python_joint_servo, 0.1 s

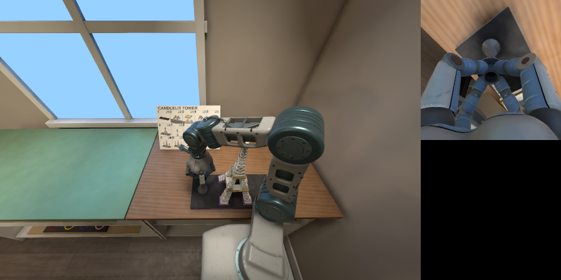R joints 21 -81 3 119 0 59 140, 367 206 170, -1 -2 -100, 18 -98 2, 21, tips 0 -20 155, 20 0 155, 0 20 155, -20 0 155. Torso joints 580. Base. Head 0 45. Camera 21 163 754, 71 0 -71, 0 -100 0
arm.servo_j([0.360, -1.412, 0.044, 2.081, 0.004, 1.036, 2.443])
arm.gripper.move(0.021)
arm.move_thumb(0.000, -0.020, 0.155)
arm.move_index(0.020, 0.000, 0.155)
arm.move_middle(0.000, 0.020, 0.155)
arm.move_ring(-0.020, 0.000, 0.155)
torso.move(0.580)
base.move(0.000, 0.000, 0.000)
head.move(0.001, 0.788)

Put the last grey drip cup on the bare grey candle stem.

arm.servo_j([0.362, -1.409, 0.047, 2.082, 0.000, 1.030, 2.442])
arm.gripper.move(0.006)
arm.move_thumb(0.000, 0.000, 0.144)
arm.move_index(-0.014, -0.003, 0.132)
arm.move_middle(-0.002, -0.014, 0.132)
arm.move_ring(0.015, -0.003, 0.131)
